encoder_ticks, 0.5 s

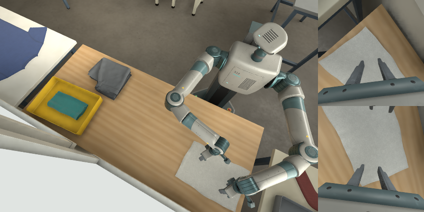R joints 94 18 -92 92 86 -86 19, 653 -25 880, 14 0 -99, 81 -58 11, 52. L joints 95 22 -97 68 91 -81 101, 779 148 881, 14 0 -99, 81 -57 11, 53. Torso joints 606. Base. Camera 879 -266 1986, -35 -15 -92, -42 91 1
3114,2249,996,3091,3022,1064,2269,52,3131,2293,945,2817,3080,1122,3200,53,606,0,0,2048

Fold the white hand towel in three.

3109,2107,998,3085,2959,1055,2677,46,3127,2332,940,2800,3045,1174,2882,49,605,0,0,2048
